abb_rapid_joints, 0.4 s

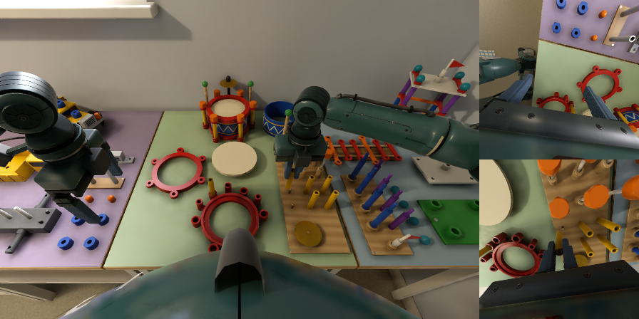R joints 73 36 -84 99 76 -88 61, 458 -139 100, 0 0 -100, 2 -100 0, 14. L joints 77 71 -76 130 88 -93 -31, 343 269 185, 1 -1 -100, 100 0 1, 100. Torso joints 367. Base. Head 0 48. Camera 108 -1 545, 67 0 -74, 0 -100 0
T_ROB_R: MoveAbsJ [73.3,35.9,-83.7,98.6,76.4,-88.5,61.1], vmax, fine, tool0;
T_ROB_R: g_MoveTo 13.9;
T_ROB_L: MoveAbsJ [76.9,70.9,-75.7,130.2,87.6,-93.5,-31.4], vmax, fine, tool0;
T_ROB_L: g_MoveTo 100.0;
Set_torso [367.0];
Set_base [0.0,0.0,0.0];
Set_head [0.0,48.0];

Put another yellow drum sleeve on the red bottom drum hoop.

T_ROB_R: MoveAbsJ [74.2,24.6,-85.4,99.4,75.6,-90.3,68.7], vmax, fine, tool0;
T_ROB_R: g_MoveTo 7.9;
T_ROB_L: MoveAbsJ [76.8,71.0,-75.7,130.3,87.4,-93.4,-31.4], vmax, fine, tool0;
